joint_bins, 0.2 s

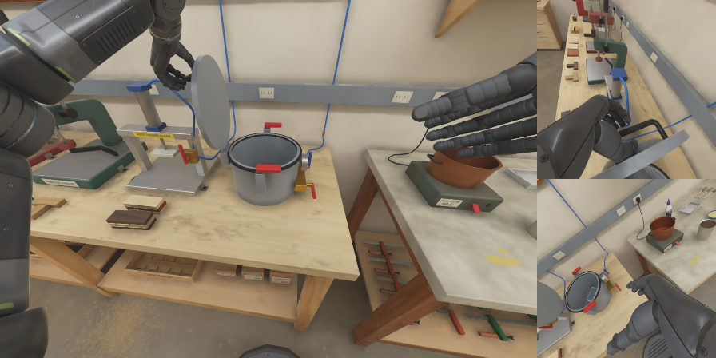R joints 136 57 -67 126 -74 97 -35, 323 -144 427, 35 73 -59, 68 -63 -38, 96, tips 15 -12 123, 21 106 124, 4 106 125, -13 107 122, -28 104 102. L joints 124 34 -91 65 66 -97 129, 642 316 411, 66 -20 -72, -4 -97 24, 32, tips 15 -23 124, 21 -70 125, 4 -70 125, -13 -71 122, -27 -73 109. Torso joints 284. Camera 102 12 505, 76 11 -64, 14 -99 -1

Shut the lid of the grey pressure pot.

128 128 128 128 128 128 128 255 128 128 128 128 128 128 128 128 128 128 128 128 128 128 128 126 129 128 132 127 128 130 85 128 128 128 128 128 128 128 128 128 128 128 128 128 128 128 128
